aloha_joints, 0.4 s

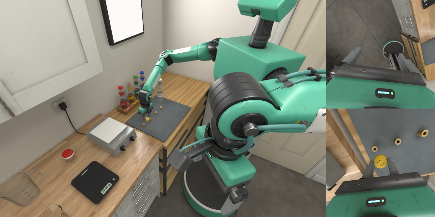R joints 59 52 -89 96 -112 69 -75, 544 -308 102, 0 1 -100, -84 -55 0, 40. L joints -23 127 29 95 123 -87 21, 541 451 588, 0 0 -100, 0 -100 0, 110. Torso joints 886. Base. Camera 689 583 932, -23 -74 -64, -95 30 -1
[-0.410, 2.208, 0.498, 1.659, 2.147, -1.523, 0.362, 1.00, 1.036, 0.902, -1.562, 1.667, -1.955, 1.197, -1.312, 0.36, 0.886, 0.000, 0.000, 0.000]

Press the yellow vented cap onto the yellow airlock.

[-0.410, 2.209, 0.499, 1.657, 2.148, -1.524, 0.362, 1.00, 1.123, 1.046, -1.514, 1.663, -1.826, 1.261, -1.498, 0.27, 0.886, 0.000, 0.000, 0.000]
